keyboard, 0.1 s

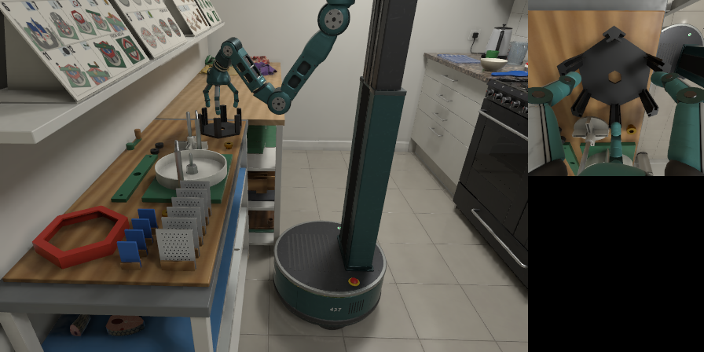R -177 412 1384, 1 100 0, 85 -1 -53, 114, tips 0 -65 153, 57 33 153, -56 32 152. Base. Camera 527, 0 47 88, 100 0 0

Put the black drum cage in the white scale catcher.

> a2 f7 j1
